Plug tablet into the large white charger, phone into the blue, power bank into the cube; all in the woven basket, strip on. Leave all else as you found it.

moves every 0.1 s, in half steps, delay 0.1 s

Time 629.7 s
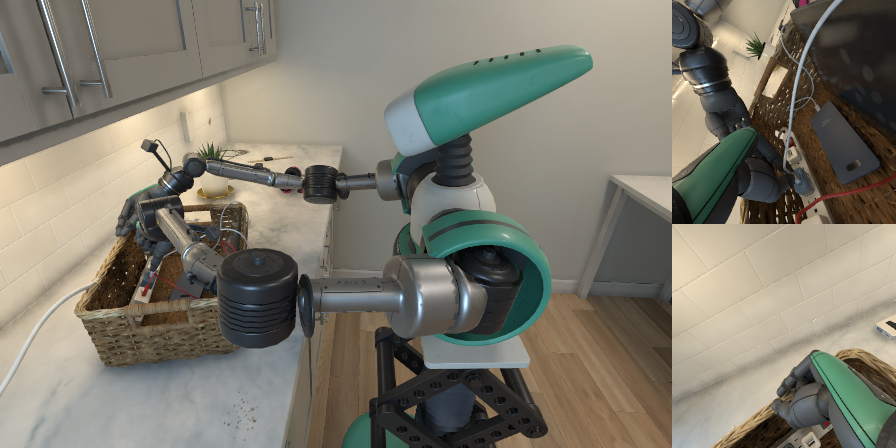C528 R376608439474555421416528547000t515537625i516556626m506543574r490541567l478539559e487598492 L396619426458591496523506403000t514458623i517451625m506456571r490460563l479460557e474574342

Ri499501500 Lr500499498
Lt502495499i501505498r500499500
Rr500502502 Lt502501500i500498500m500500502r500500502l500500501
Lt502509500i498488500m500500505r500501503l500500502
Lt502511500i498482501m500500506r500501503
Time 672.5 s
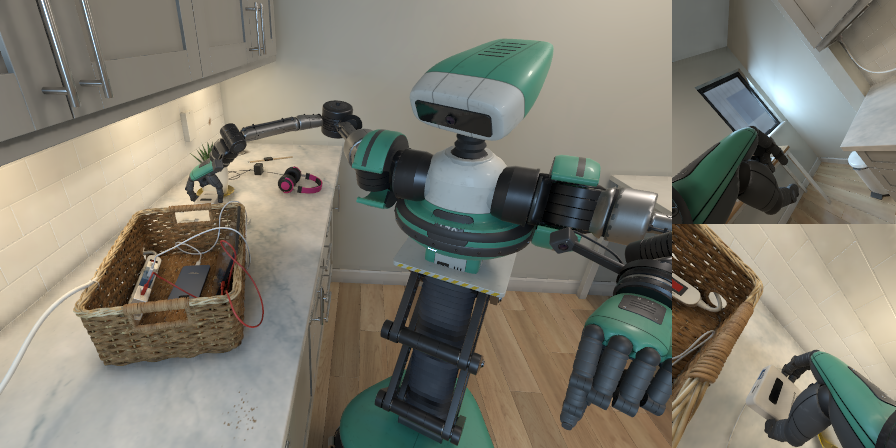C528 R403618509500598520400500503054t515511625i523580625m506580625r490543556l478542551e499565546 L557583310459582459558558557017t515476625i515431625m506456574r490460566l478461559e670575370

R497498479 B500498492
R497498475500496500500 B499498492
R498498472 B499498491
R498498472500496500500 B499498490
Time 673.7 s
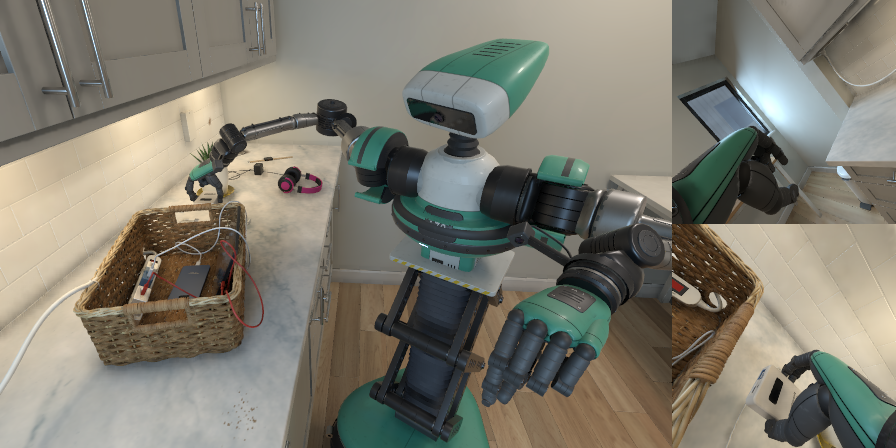C528 R403618509500598521400499503054t515511625i523580625m506580625r490543556l478542551e494566553 L539583316455582464564558551017t515476625i515431625m506456574r490460566l478461559e658575364

R495498452500494500500 B498496483
R496498449500492500500 B498495482
R496498449498492501500 B498495482
R495498447498492501500 B498495481
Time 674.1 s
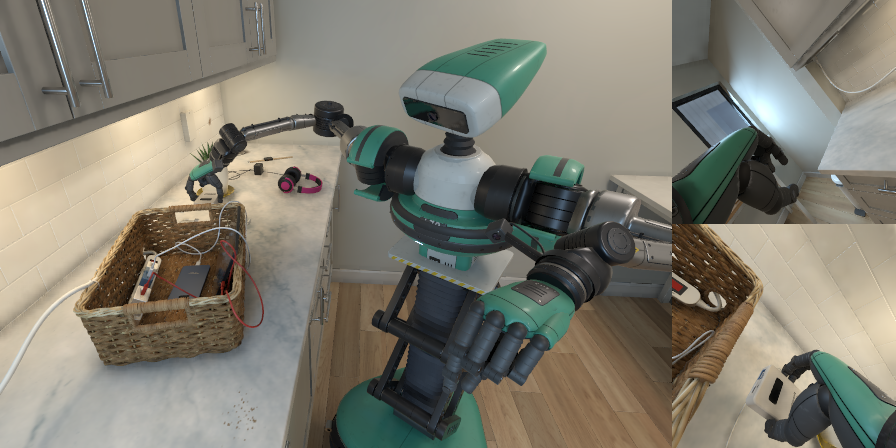C528 R402618509500598521400499503054t515511625i523580625m506580625r490543556l478542551e492567556 L531583320453582466566558548017t515476625i515431625m506456574r490460566l478461559e651575362

R494498445500492500500 B498495480
R495498443500492500500 B499495480
R495498441500492500500 B498495480
R494498439500492500500 B498495479
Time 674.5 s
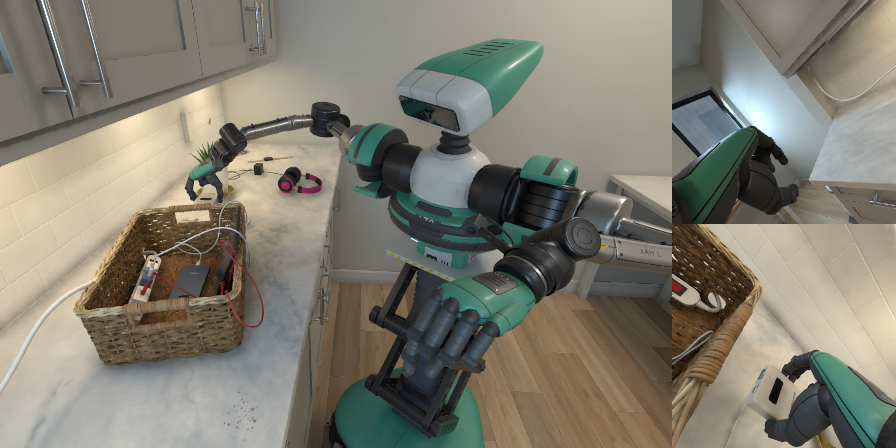C528 R402619509500598521400499503054t515511625i523580625m506580625r490543556l478542551e489569559 L521583324452582469569558544017t515476625i515431625m506456574r490460566l478461559e644575359

R494498439500492500500 B498494478
R494498439500490500500 B498494478
R493498437500490500500 B498494477
R495498436500490500500 B498494477
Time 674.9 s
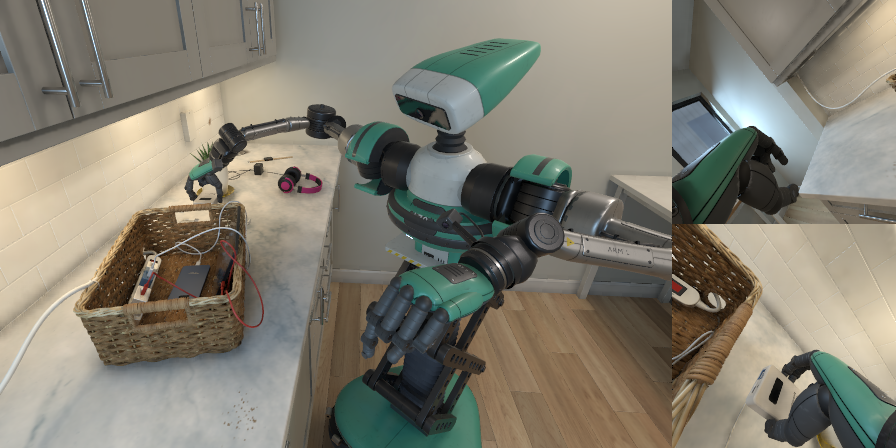C528 R402618509500598521400499502054t515511625i523580625m506580625r490543556l478542551e485571563 L510583331450582472572558539017t515476625i515431625m506456574r490460566l478461559e636575357

R494498435500492500500 B498494477
R493498433500492500500 B497494476
R494498430498490501500 B497494475
R495498432498490501500 B497494475
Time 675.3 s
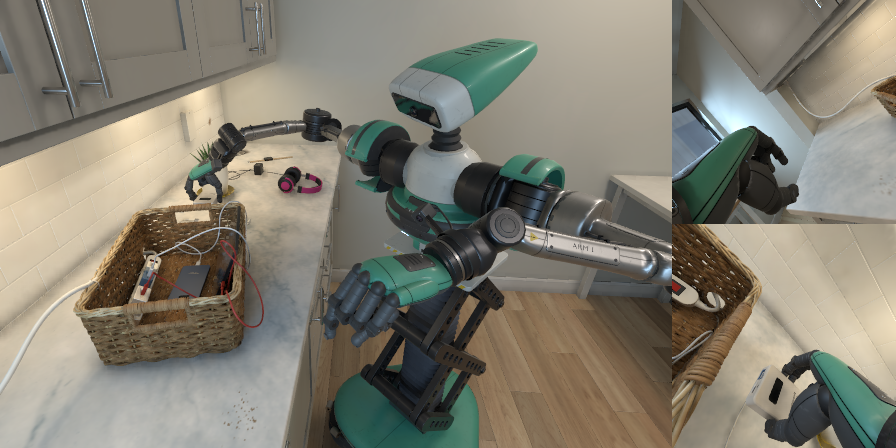C528 R402618510500598521400499503054t515511625i523580625m506580625r490543556l478542551e482575566 L500583338448582476574557534017t515476625i515431625m506456574r490460566l478461559e626575355

R495498432500490500500 B498494476
R493498428500490500500 B498494475
R492500426500490500500 B498493475
R493498428500490500500 B497493475
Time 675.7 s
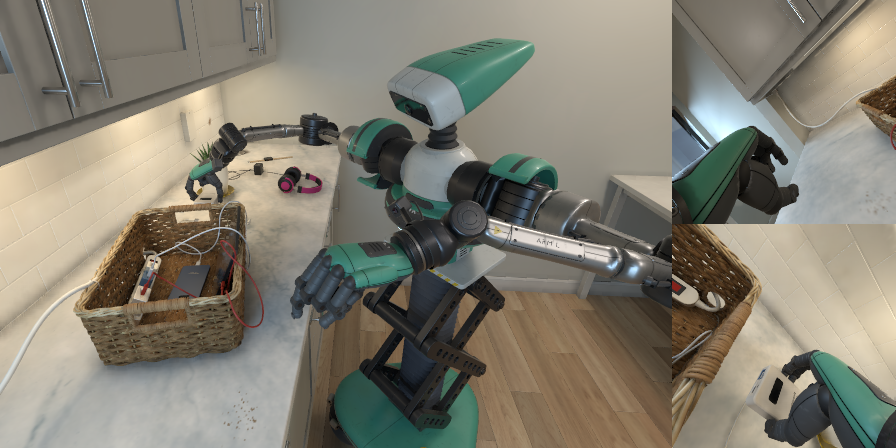C528 R402618509500598520400499503054t515511625i523580625m506580625r490543556l478542551e479579567 L490583345446582479576558529017t515476625i515431625m506456574r490460566l478461559e619575354

R494498430500490500500 B497493475
R494498430500488500500 B497494474
R494498426500488500500 B498494474
R494498426500490500500 B498493474
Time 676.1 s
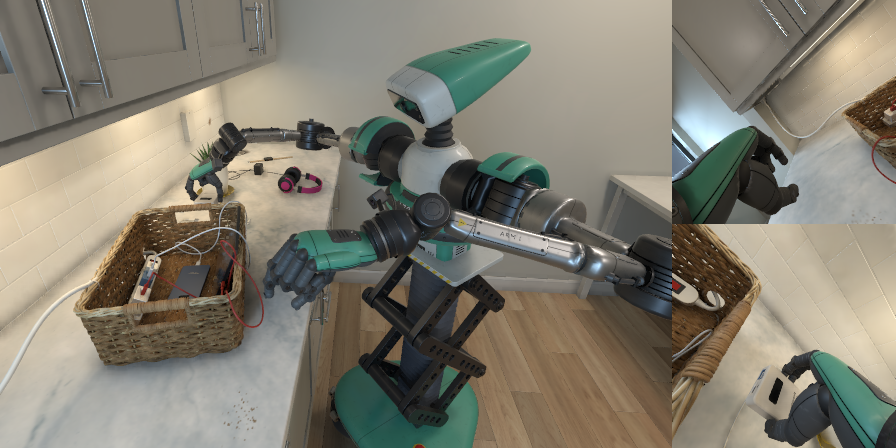C528 R402619510500598521400500502054t515511625i523580625m506580625r490543556l478542551e477584568 L480583354445582483578558523017t515476625i515431625m506456574r490460566l478461559e609575354

R491498425499490503500e464510455 B498493474
R491500429498490501500 B497493474
R493498428500490500500 B497494474
R497496427500490500500 B497493474
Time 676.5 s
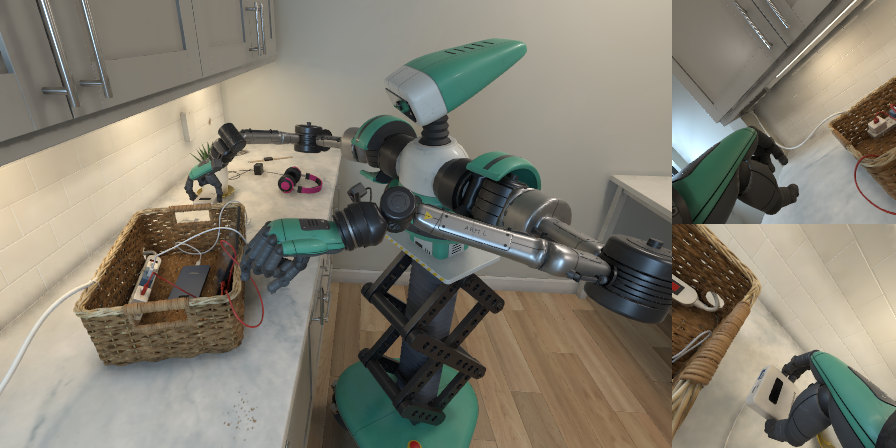C528 R402619510500598521400500503054t515511625i523580625m506580625r490543556l478542551e475587569 L469583366444582488580557516017t515476625i515431625m506456574r490460566l478461559e597575354

R496496425500490500500 B498493474
R492498426500490500500 B498493474
R491500429500488500500 B498494475
R493500428498488501500 B497494475
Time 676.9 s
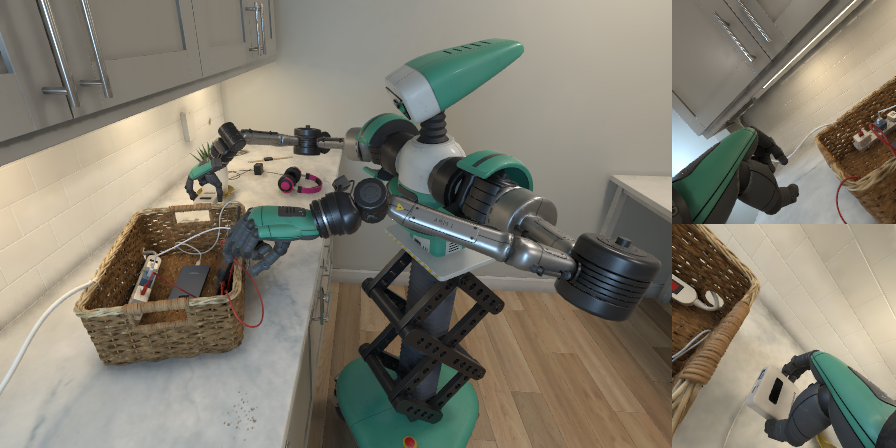C528 R402619510501598521400500503054t515511625i523580625m506580625r490543556l478542551e474590568 L460583376443582493581557510017t515476625i515431625m506456574r490460566l478461559e587575355

R496498429499490503500 B497494475
R496496429501490502500 B497494475
R494498430500490500500 B498494475
R492500431500490500500 B498493475
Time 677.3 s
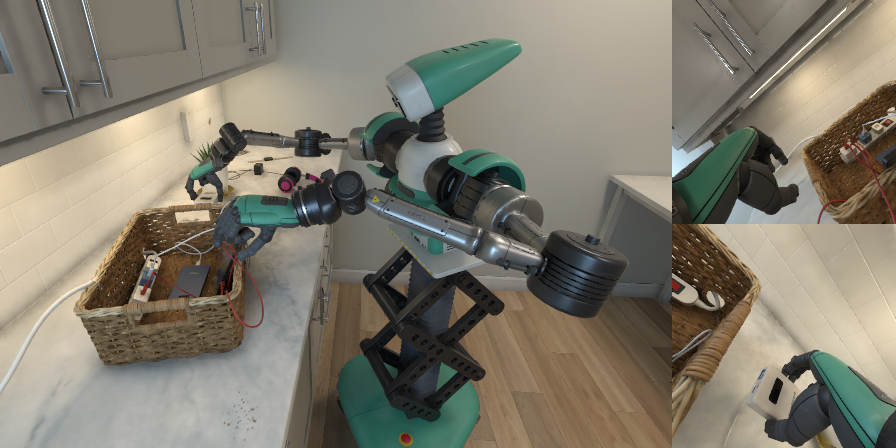C528 R403618510500598521400499503054t515511625i523580625m506580625r490543556l478542551e475591568 L453583387443582497582558504017t515476625i515431625m506456574r490460566l478461559e577575357

R493500433500490500500e479496455 B498493476
R494498435498492501500e480492456 B498494477
R495496436498492501500 B498494477
R496496434500490500500 B497494477
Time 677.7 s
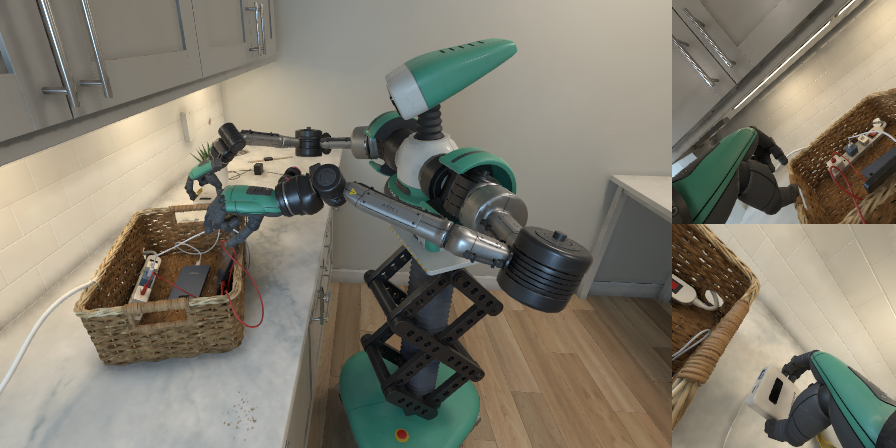C528 R402619510500598520400499503054t515511625i523580625m506580625r490543556l478542551e476590567 L446583399443582501582557498017t515476625i515431625m506456574r490460566l478461559e568575360

R495498436500490500500 B497494477
R496498438500492500500 B498495478
R495498441498492501500 B498495479
R495498441498492501500 B498495479
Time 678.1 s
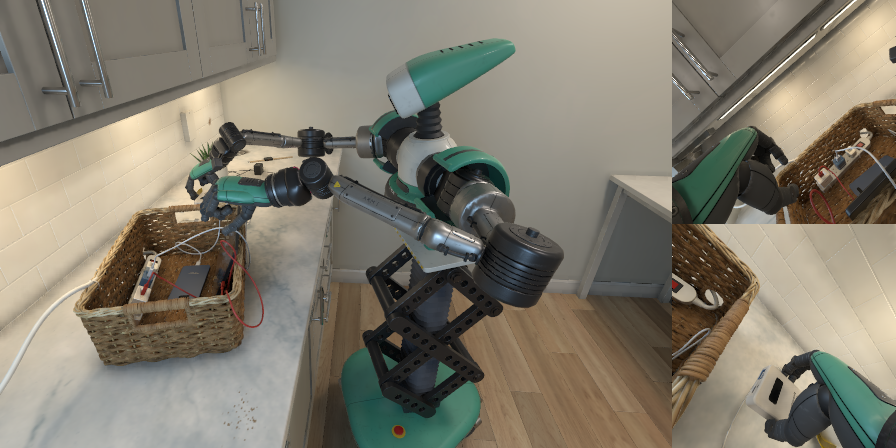C528 R402618510500598520400500503054t515511625i523580625m506580625r490543556l478542551e478590566 L441583409443582505582558493017t515476625i515431625m506456574r490460566l478461559e560575362

R495498443501492502500 B498495479
R496496444501492502500 B498495480
R494498445500492500500 B498495481
R495498447500492500500 B499495482
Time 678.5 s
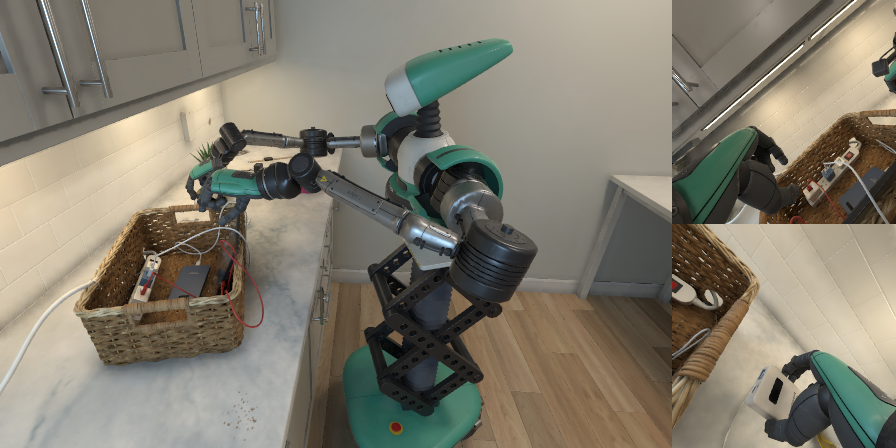C528 R402618510500598521400499503054t515511625i523580625m506580625r490543556l478542551e480590565 L437583419443582508581558488017t515476625i515431625m506456574r490460566l478461559e553575365

R496500449500492500500 B499495482
R495500452500492500500 B498495483
R494498454498494501500e493490466 B498496483
R497496455498494501500e494488468 B498496484
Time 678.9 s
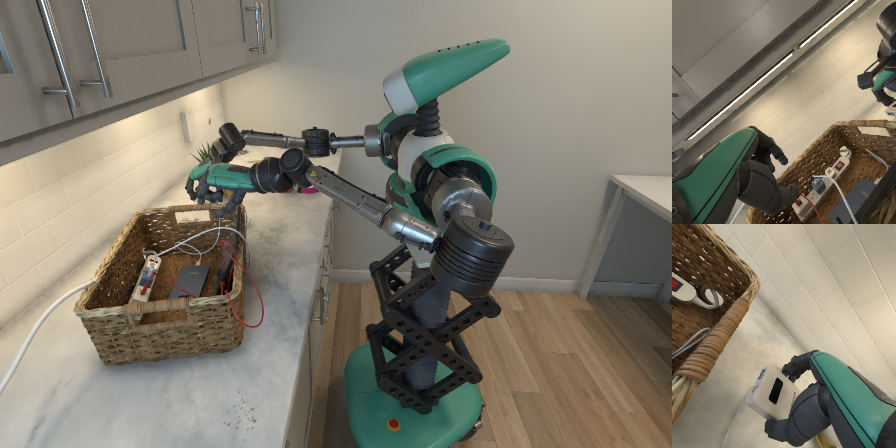C528 R402619511500598521400500503054t515511625i523580625m506580625r490543556l478542551e482589563 L433583428444582511580557484017t515476625i515431625m506456574r490460566l478461559e547575368

R498496457501494502500 B499496485
R496500458500494500500 B499496486
R495498460500494500500 B499497486
R497498464500494500500 B499497487
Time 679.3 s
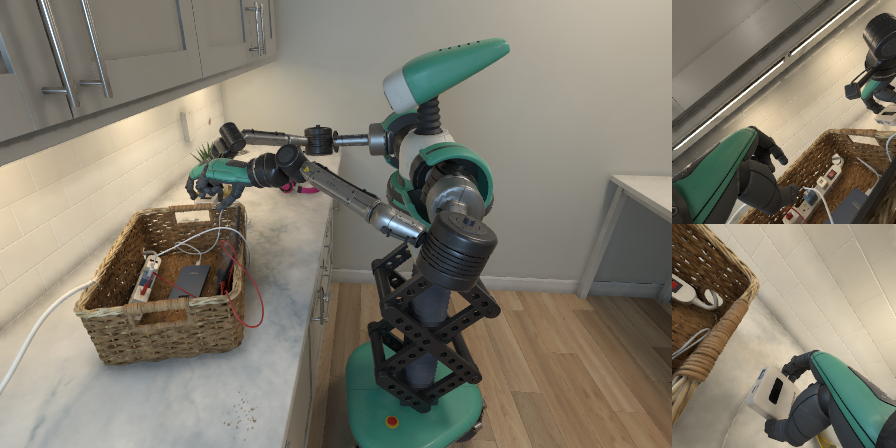C528 R402619510500598521400500503054t515511625i523580625m506580625r490543556l478542551e485587561 L431583436444582514580557481017t515476625i515431625m506456574r490460566l478461559e542575371

R499498465 B499497488
R498498468498496501500t502533493i499482497m499485497 B499497489
R498498472500496500500 B498497489
R496496473500496500500 B499497490
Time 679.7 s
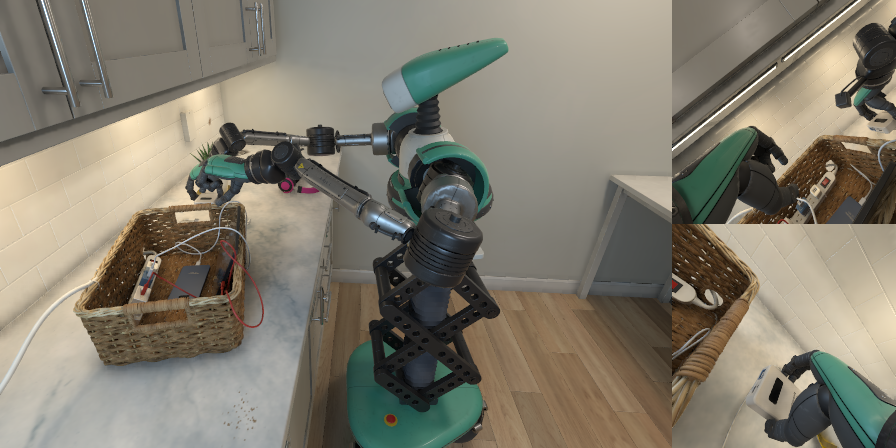C528 R402619511500598520400499503054t515511625i524580625m506580625r490543556l478542551e486587560 L430583441445582515579558478017t515476625i515431625m506456574r490460566l478461559e539575373

R497498475501496502500 B499498491
R498498477 B499498492
R500500480500496500500 B499498493
R501496482 B500498494
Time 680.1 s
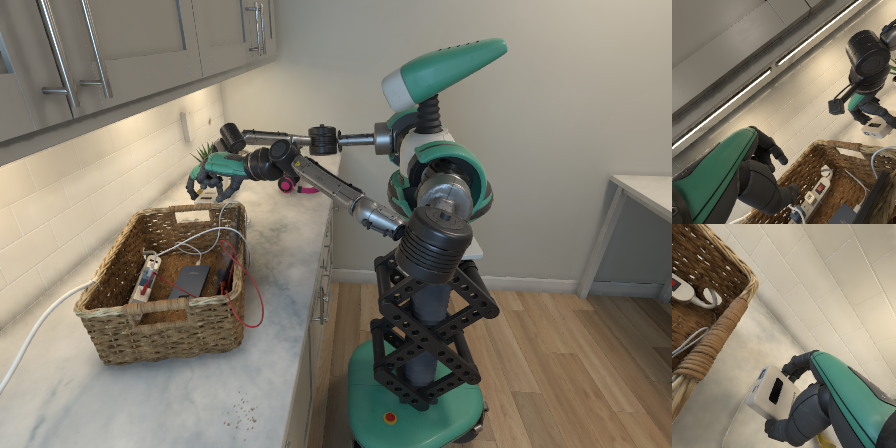C528 R403618511500598521400499503054t515511625i524580625m506580626r490543556l478542551e488586559 L429583446445582517578558476017t515476625i515431625m506456574r490460566l478461559e535575375

R499498487 B500499495
R499498487 B500499496
R499498489500498500500 B500499496
R501498493
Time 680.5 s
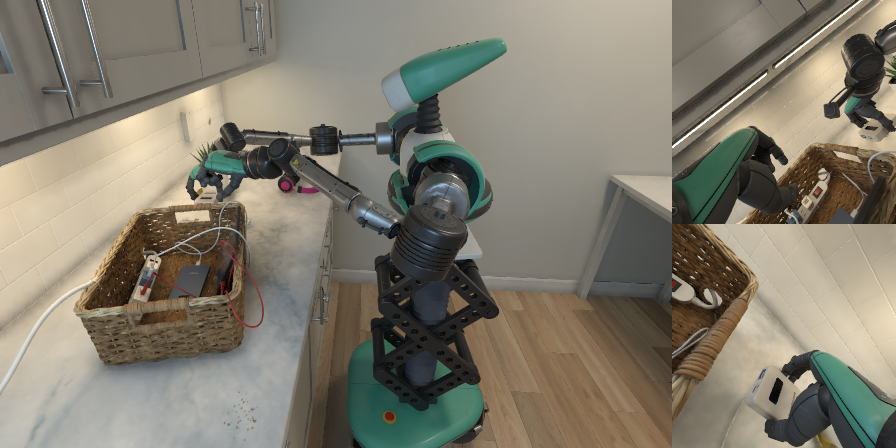C528 R402618511500598521400499503054t515511625i524580625m506580626r490543556l478542551e489586558 L428583448445582518578558475017t515476625i515431625m506456574r490460566l478461559e534575376

R501498497 B499500498
R501498497
hold
hold
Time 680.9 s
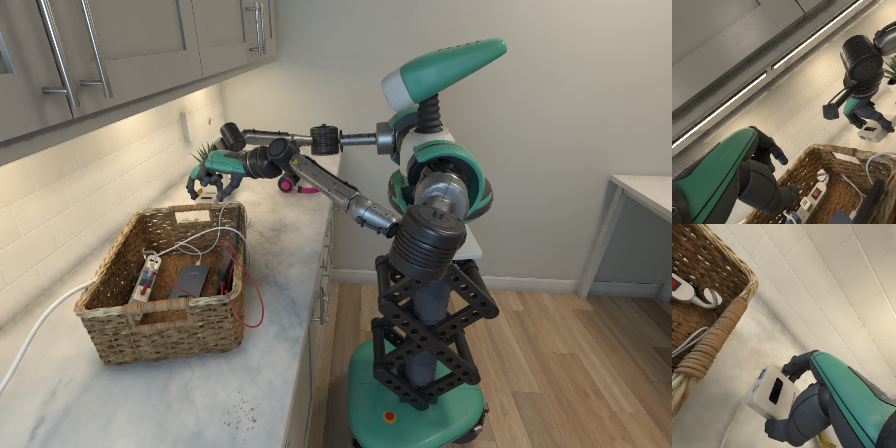C528 R403618511500598521400499503054t515511625i524580625m506580626r490543556l478542551e489586558 L428583449445582518578558475017t515476625i515431625m506456574r490460566l478461559e533575376

hold
R524504524
R549510548500502500500
R560516563
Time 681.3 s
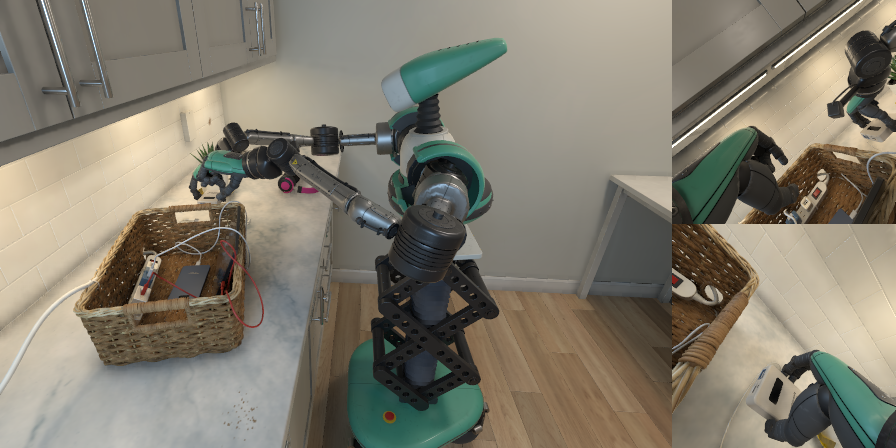C528 R407620515500598521400499504054t515511625i524580625m506580626r490543556l478542551e490589566 L428583448445582518578558475017t515476625i515431625m506456574r490460566l478461559e533575376

R561516560499504498500
R560514558
R559514556
R560514558501502497500e534514573
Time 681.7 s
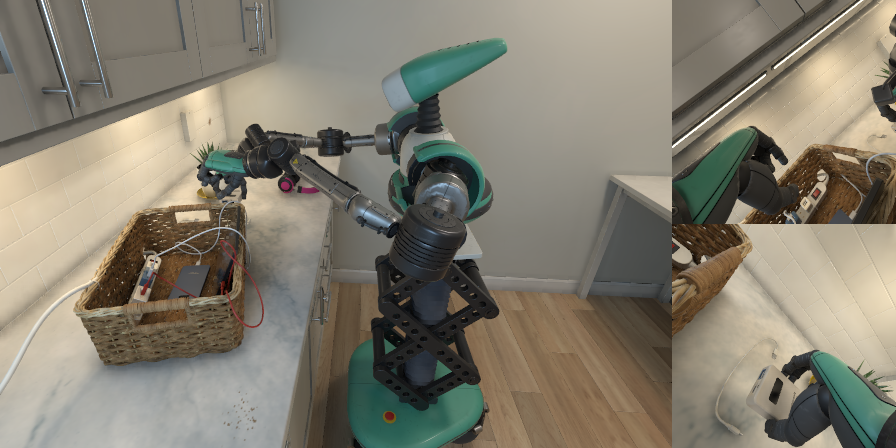C528 R418623526500598520400499505054t515511625i524580625m506580626r490543556l478542551e494593579 L428583449445582518578558475017t515476625i515431625m506456574r490460566l478461559e533575376

R560516558501504497500e536510569
R560516558
R560516558
R560514558501502497500
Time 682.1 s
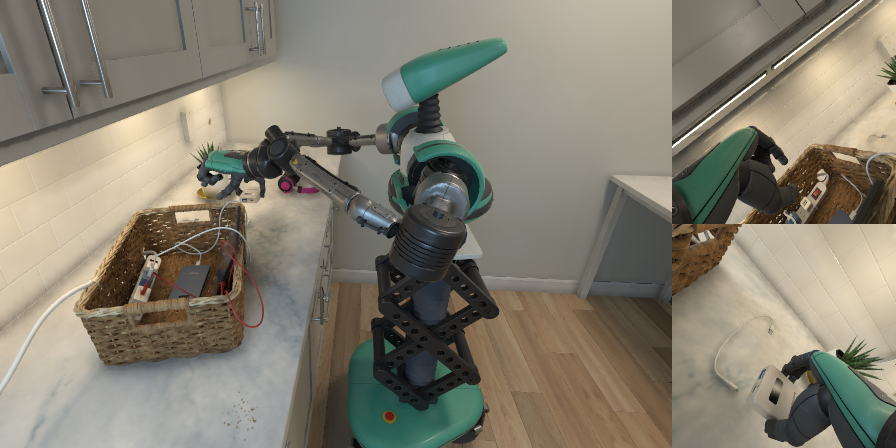C528 R432627540501598520400500507054t515511625i524580625m506580626r490543556l478542551e504597597 L428583449445582518578558475017t515476625i515431625m506456574r490460566l478461559e533575376

R556514554501504497500
R536508534
hold
hold
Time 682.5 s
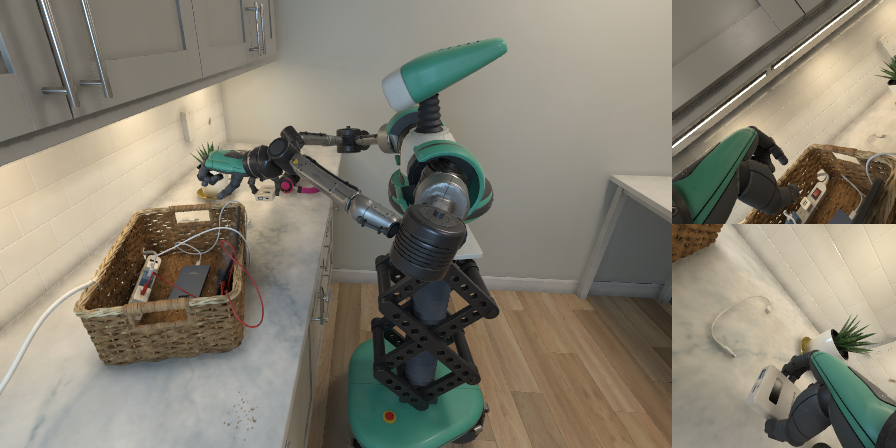C528 R440629547502598520400501509054t515511625i524580625m506580626r490543556l478542551e511598605 L428583449445582518578558475017t515476625i515431625m506456574r490460566l478461559e533575376

R499500498
R500504500
R501526502
R501552502
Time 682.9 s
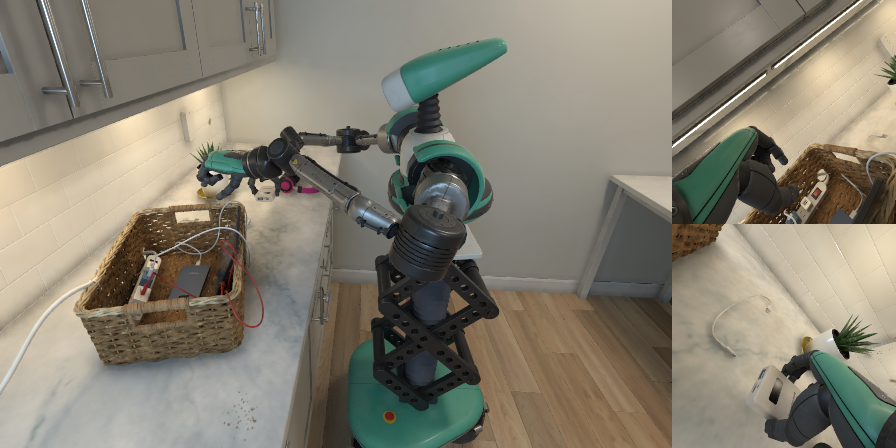C528 R440631547503598520400501508054t515511625i524580625m506580626r490543556l478542551e511599605 L428583449445582518578558475017t515476625i515431625m506456574r490460566l478461559e533575376

R500560500
R499550498e508512503
R500528500
hold
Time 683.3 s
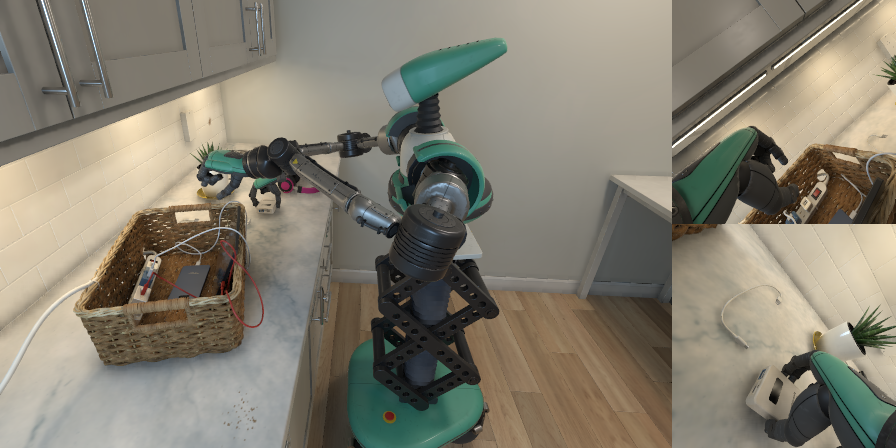C528 R440642547503598520400501508054t515511625i524580625m506580626r490543556l478542551e513602605 L428583449445582518578558475017t515476625i515431625m506456574r490460566l478461559e533574376

hold
hold
R500504500
R500510500
R500512500
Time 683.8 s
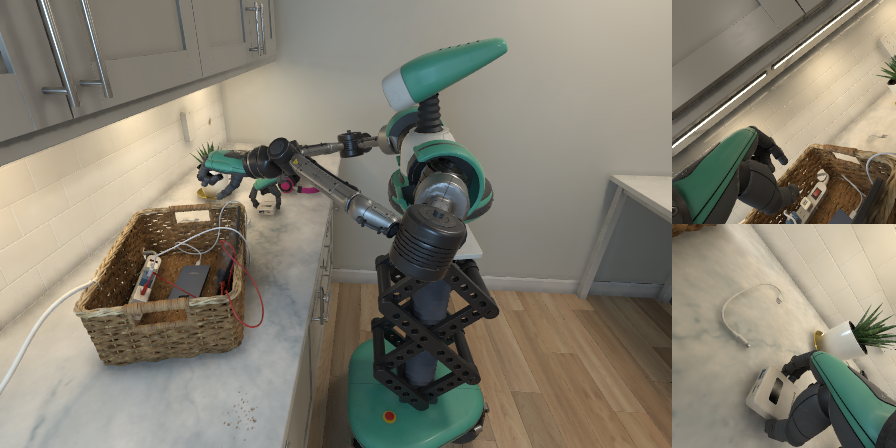C528 R440643547503598520400501508054t515511625i524580625m506580626r490543556l478542551e513603605 L428583449445582518578558475017t515476625i515431625m506456574r490460566l478461559e533575376

R502510499
R502508499
hold
hold
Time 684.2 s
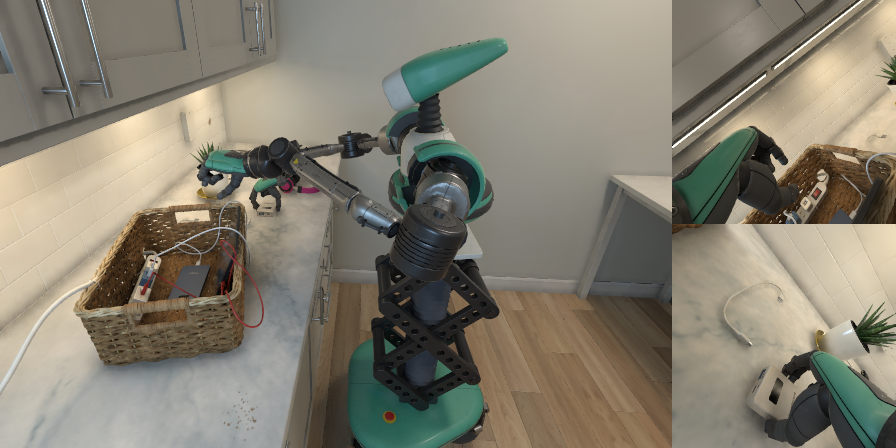C528 R440644547502598520400500509054t515511625i523580625m506580626r490543556l478542551e513603605 L428583449445582518578558475017t515476625i515431625m506456574r490460566l478461559e533574376

R500504500t501525496i499486498m500489498
R500500500t500509500i500495500m500496500
Rt500499500i500501500m500501500
R500500500t500499500i500502500m500501500
R500494500t500499500i500503500m500502500
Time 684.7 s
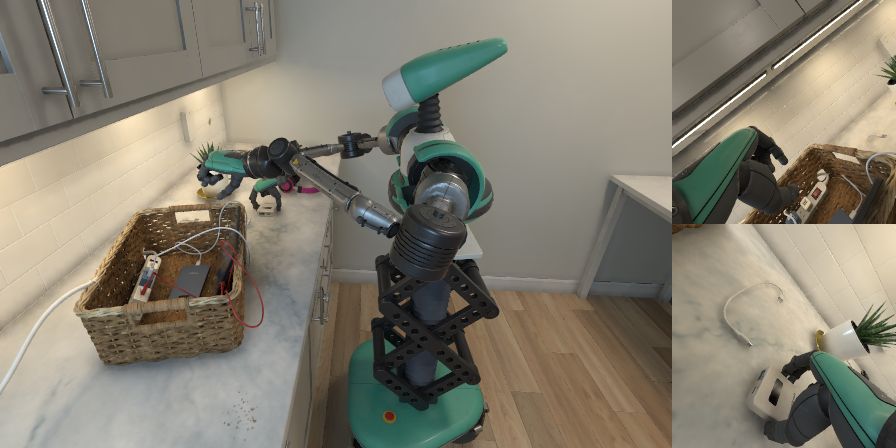C528 R440644547502598520400501508058t515508625i523580625m506581626r490543556l478542551e513603605 L428583449445582518578558475017t515476625i515431625m506456574r490460566l478461559e533575376

R500486500t500499500i500503500m500503500
R500462500t500496500i500505500m500506500r500499501l500499501
R502442499t500494500i500507500m500508500r500499502l500500503
R502430499t500496500r500498506l500499504
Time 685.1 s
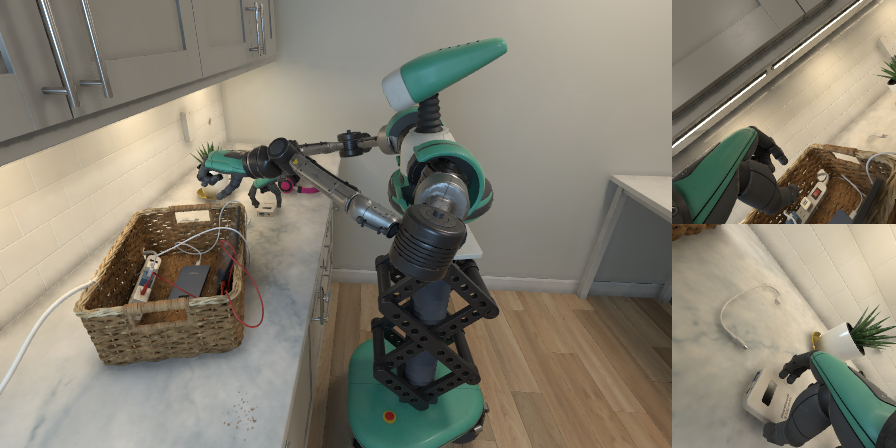C528 R440636547503598520400501509067t515505625i523586626m506587626r490542557l478542552e512601605 L428583449445582518578558475017t515476625i515431625m506456574r490460566l478461559e533575376

R502434499t500499500r500499504l501498506
R500456500r501497504
Rr500498503l501499502
Rr500499503l500500502
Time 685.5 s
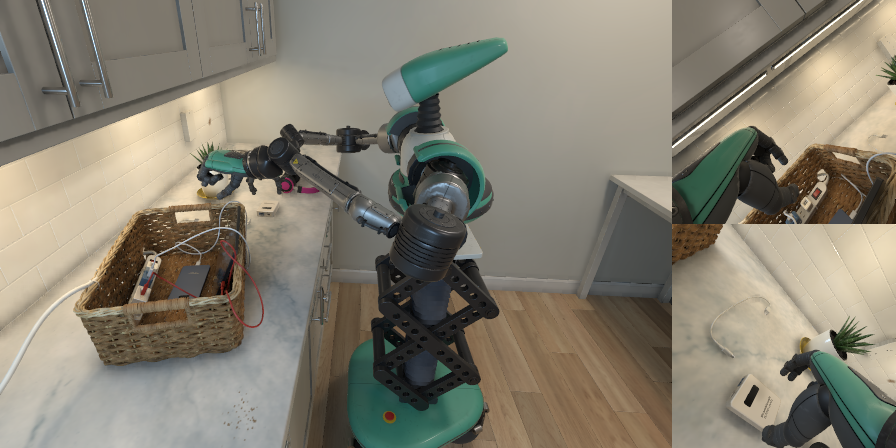C528 R440627547503598520400501509071t515503625i523589625m506590626r490539562l478540557e511598605 L428583449445582518578558475017t515476625i515431625m506456574r490460566l478461559e533575376

Rr500500502
Rr500500502
Rr500501502
Rl501499501
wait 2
R500500500i500501500m500499499
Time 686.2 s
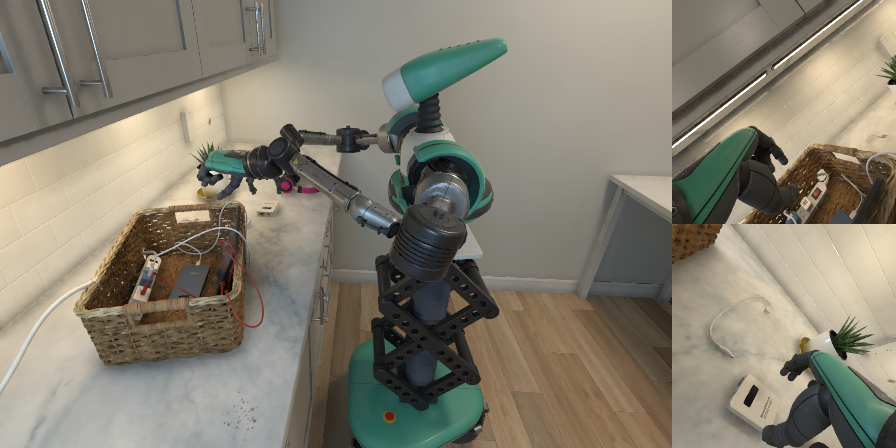C528 R440627547503598520400501509071t515503625i523589625m506590626r490540566l479539560e511598605 L428583449445582518578558475017t515476625i515431625m506456574r490460566l478461559e533575376

Rt500497500i498505500m500485495
Rt500491500i495511500m499465480
Rt500487499i493514499m500459462
Rt500488498i494511498m501470459
Rm501487473
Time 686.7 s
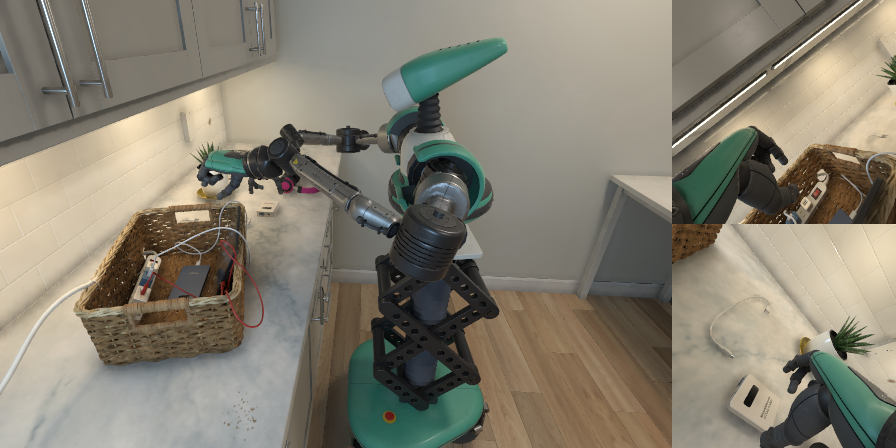C528 R440628547503598520400501509069t515493624i518603625m505550597r490540566l479539560e511598605 L428583449445582518578558475017t515476625i515431625m506456574r490460566l478461559e533575376

hold
Rm500499494
Rm500500495
R488510484493500503500t500511502i499495502
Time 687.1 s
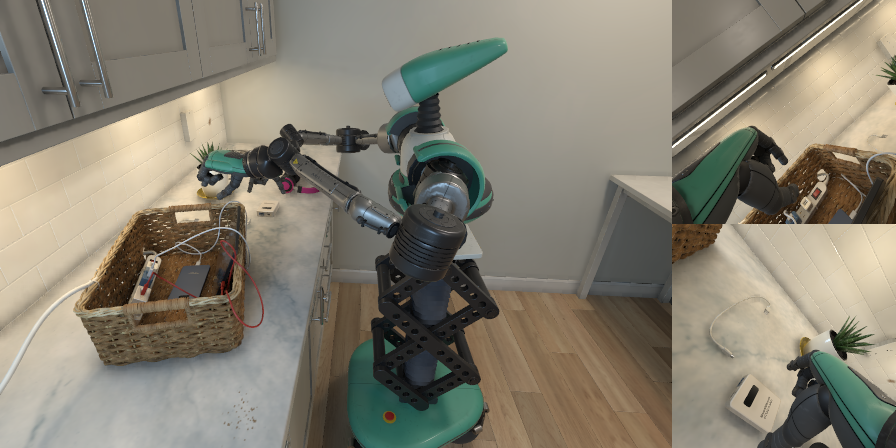C528 R440628547503598520400501509071t515488623i515606624m506543577r490540566l479539560e511598605 L428583449445582518578558475017t515476625i515431625m506456574r490460566l478461559e533575376

R467530452484498508500t500515501i499489502e485516478
R451544428476498509500t500516498i500489502e478524466
R445548420474498510500t500512492i500488498
R457540436478498510500t500511485i500490492
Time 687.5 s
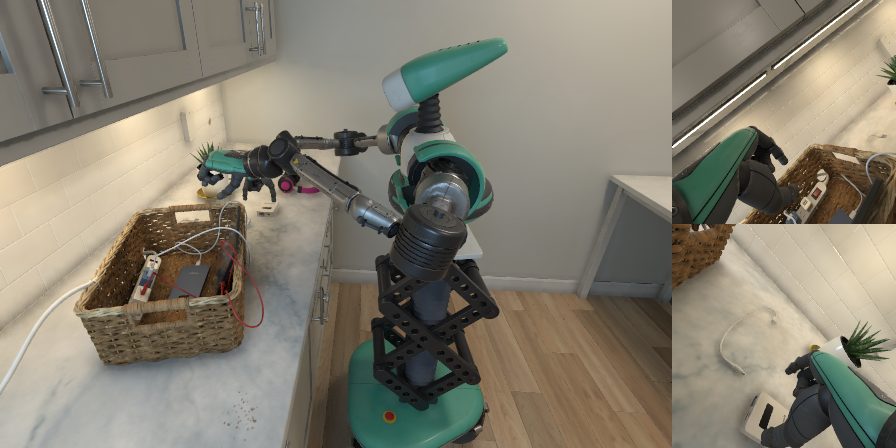C528 R432634536498600508400498508050t515504623i515595626m506543574r490540566l479539560e507603598 L428583449445582518578558475017t515476625i515431625m506456574r490460566l478461559e533575376

R481518469t501510485i500489487
R497504493t501510489i501489484
Rt502512495i502489489
Rt501508499i502490495
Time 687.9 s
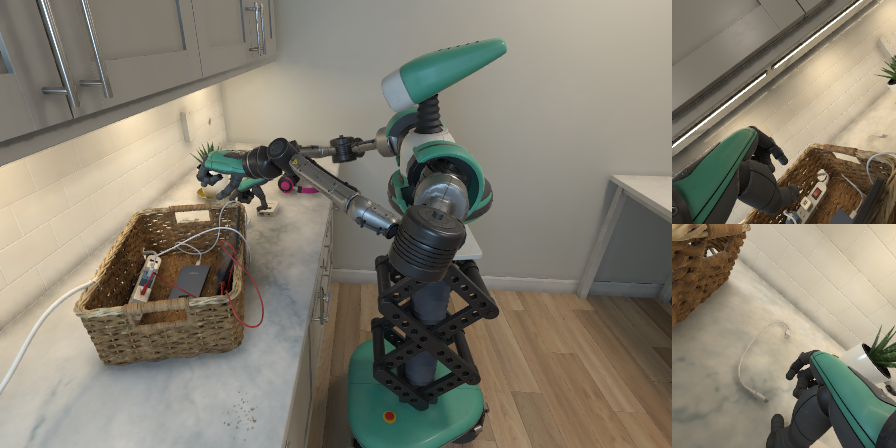C528 R428638529495600501400495507031t516516608i515581613m506543574r490540566l479539560e506605596 L428583449445582518578558475017t515476625i515431625m506456574r490460566l478461559e533575376

Ri501491499
Rt499500500i500495500
Rt500499500i500497500
Rt500500499
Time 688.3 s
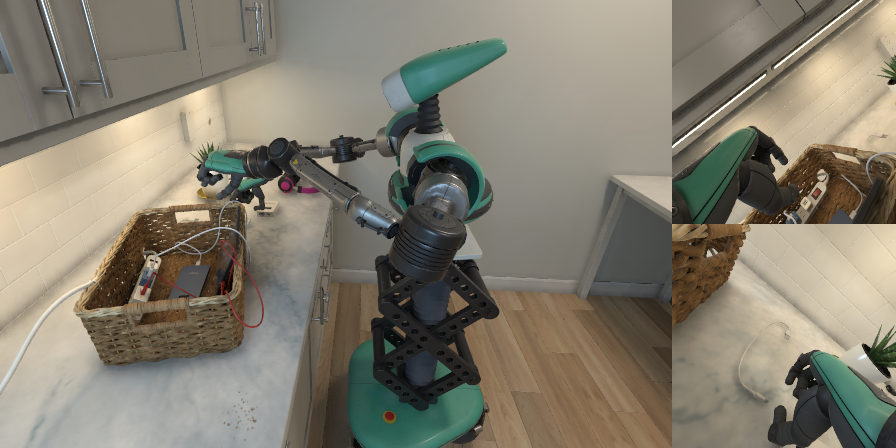C528 R428638529495600501400494507018t516524607i517569608m506543574r490540566l479539560e506605596 L428583449445582518578558475017t515476625i515431625m506456574r490460566l478461559e533575376

R502504499
R500532487t500504499i501495498m500500499r500500499l500500499
R500560476t500502500i500499500m500501500r500500501l500501500
R500554480t501504500i501496499m500500499r500500499l500500499
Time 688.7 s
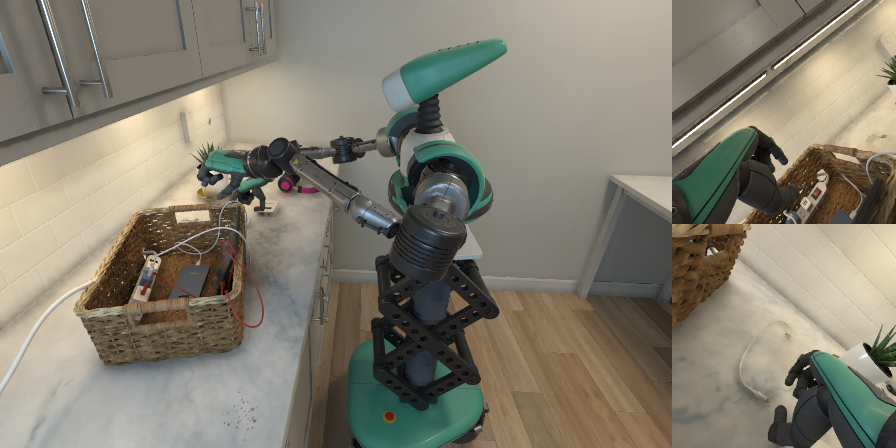C528 R428642527495600501400495507015t517525606i518566607m506543574r490540566l479539559e506607594 L428583449445582518578558475017t515476625i515431625m506456574r490460566l478461559e533575376

R498530492t500500501i499502501m500500501r500500501l500500501
R499516498
R501514502t500499500
Ri500501500
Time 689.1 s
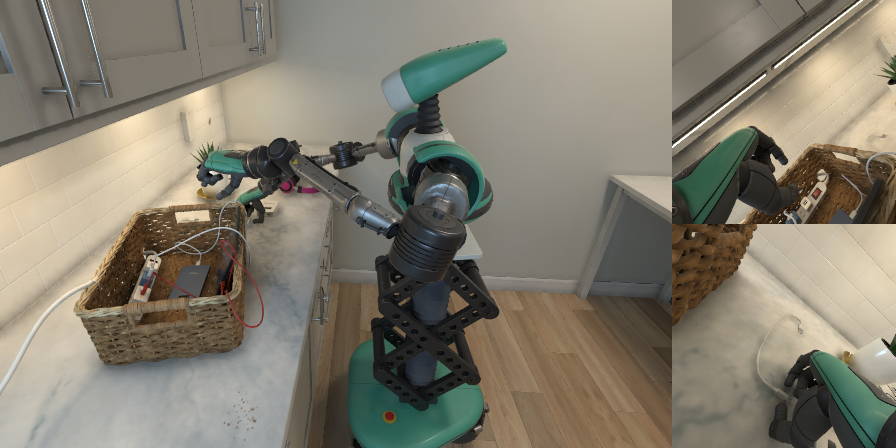C528 R428649525494600501400494507013t517527606i517567608m506543574r490540566l479539560e506609593 L428583449445582518578558475017t515476625i515431625m506456574r490460566l478461559e533575376

R501510502
Rt500498502
hold
Rt501500502i500497500
R501504502t501503502i500495500
R499502503
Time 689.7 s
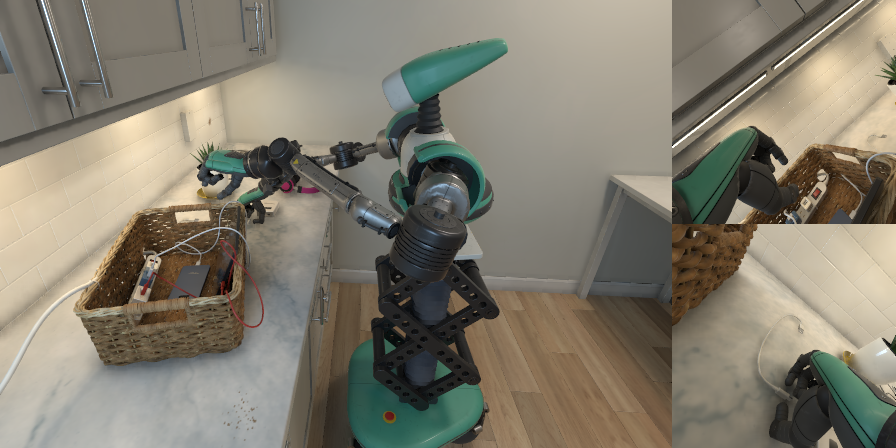C528 R428649525494600500400494507012t517528605i517567608m506543575r490540566l479539560e506609593 L428583449445582518578558475017t515476625i515431625m506456574r490460566l478461559e533575376

R499502503t501503501i501495500
Ri501495500
Rt501503500i501495500
Rt500503501i500495500
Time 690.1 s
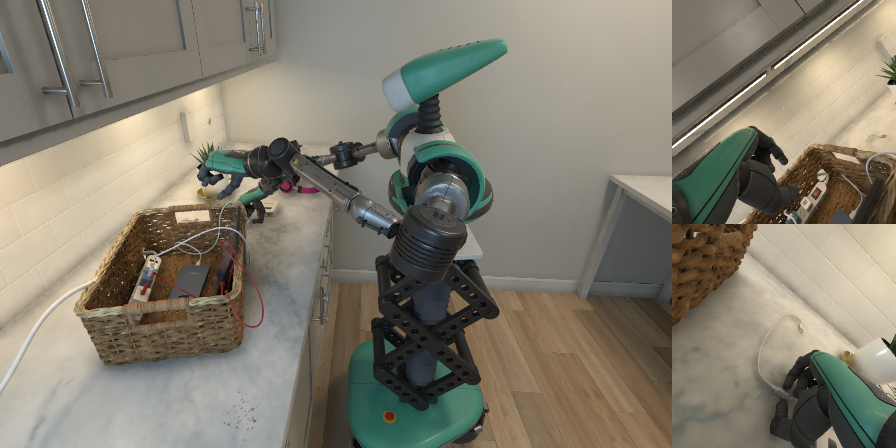C528 R428649526495600500400495507007t517530606i518561608m506543575r490540566l479539560e506609593 L428583449445582518578558475017t515476625i515431625m506456574r490460566l478461559e533575376

Rt500503501i500495500
Rt500503501i500495500
Rt500503500i501495500
Rt500504500i501495500
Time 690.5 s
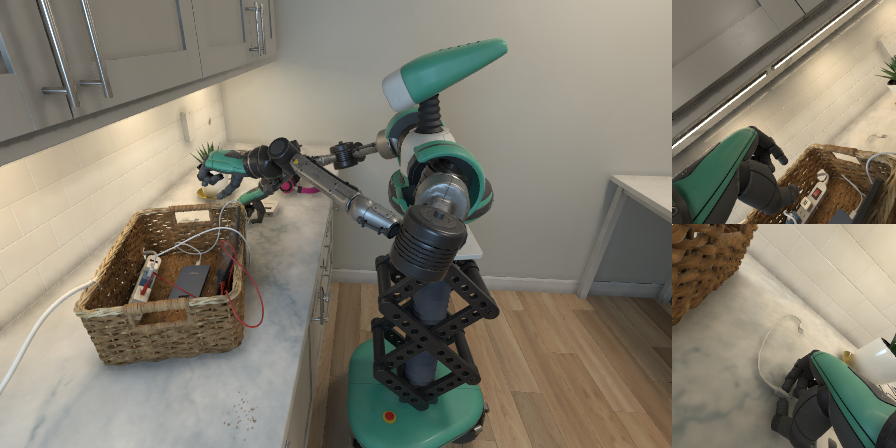C528 R428649525494600500400494507000t517534606i519555608m506543574r490540566l479539560e506609593 L428583449445582518578558475017t515476625i515431625m506456574r490460566l478461559e533575376

hold
Rt500500499i500499499r500500499l500500499
Rt500502498i500497497m500500498r500500498l500500498
Rt501505497i501495496m500500497r500500497l501500497
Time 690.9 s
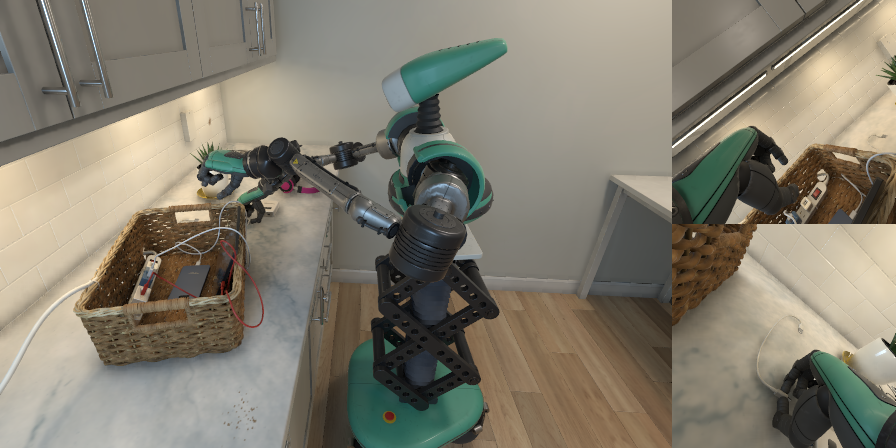C528 R428649526494600500400494507000t517535606i519553608m506543575r490540566l478539560e506609593 L428583449445582518578558475017t515476625i515431625m506456574r490460566l478461559e533575376

Rm500500497r500500497
Ri501494497m500500497r500500497l501501497
Rt501505498m500500497r500500497
R500500500m500500497r500500497l500500498
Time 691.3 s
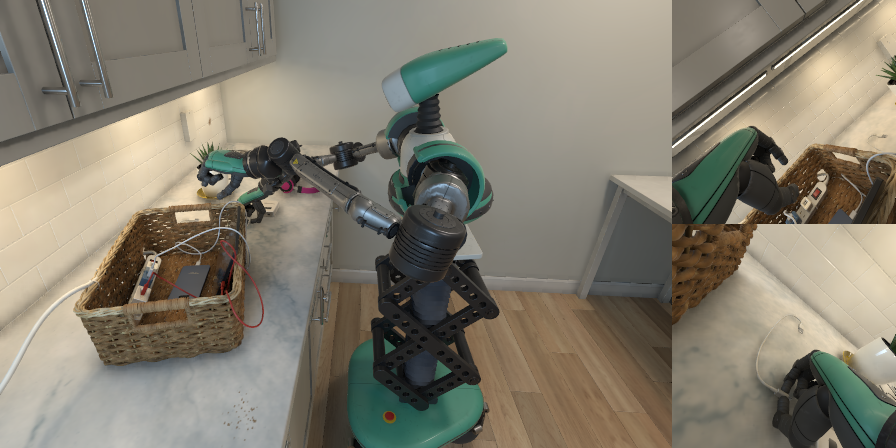C528 R428649526494600500400494507000t517535605i519553607m506543571r490540562l479540556e506609593 L428583449445582518578558475017t515476625i515431625m506456574r490460566l478461559e533575376

R500494500m500500497r500500497l500500498
R500486500
R499476498t501506498i501494497m500500497r500501497l500501498
R500472500
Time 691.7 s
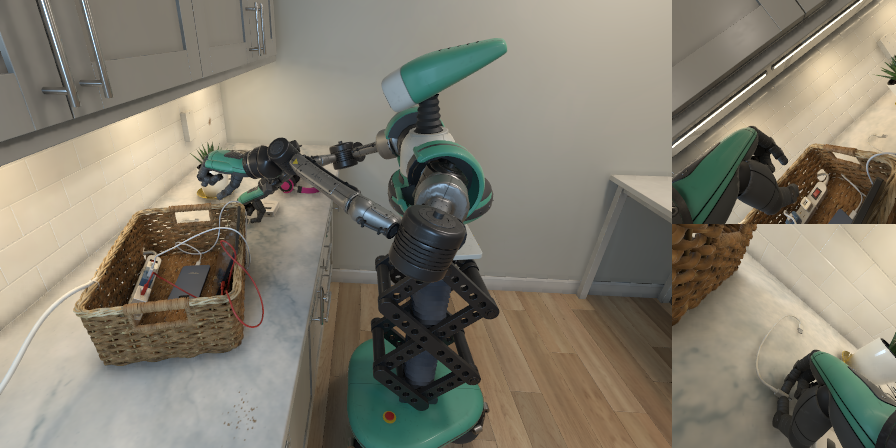C528 R428647526495600501400494507000t517535606i519553608m506544567r490540559l479540554e506609593 L428583449445582518578558475017t515476625i515431625m506456574r490460566l478461559e533575376

R500466500m500500497l500501498e494482501
R500466500e494480501
R500476500m500501498r499501499l500501498
R502492499499500498500
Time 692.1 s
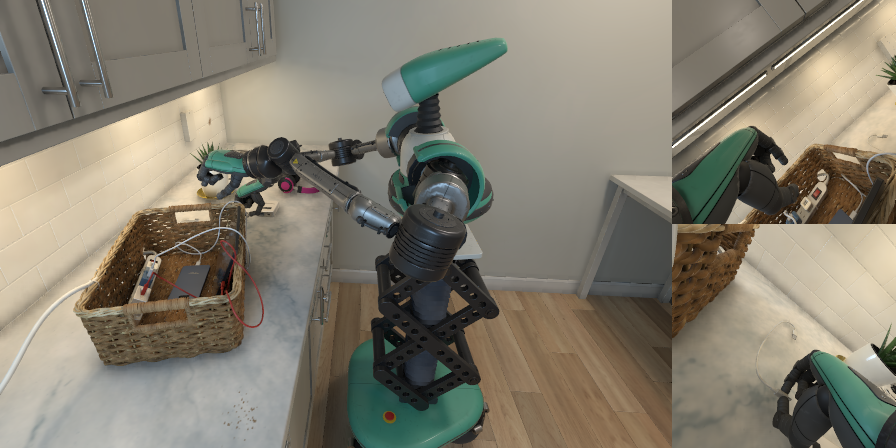C528 R428641526494600501400494507000t517535606i519553608m506544564r490541557l478541552e505605593 L428583449445582518578558475017t515476625i515431625m506456574r490460566l478461559e533574376

hold
R500500500m500501499r500502499
hold
Lt500504501i499494502
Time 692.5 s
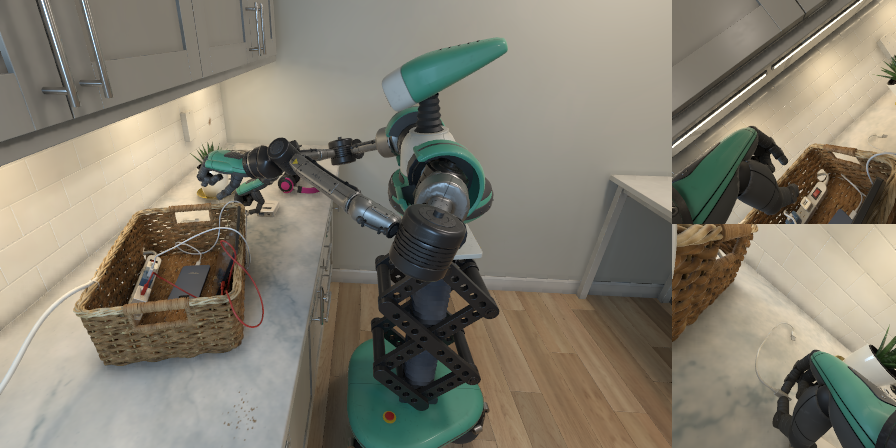C528 R428640525495600500400495507000t517535606i519553608m506545563r490542556l478542551e505605593 L428583449445582518578558475017t515476625i515431625m506456574r490460566l478461559e533574376

Lt500515501i499482502
Lt500527500i499471500
Lt500531498i500471497
Lt500523497i501480496
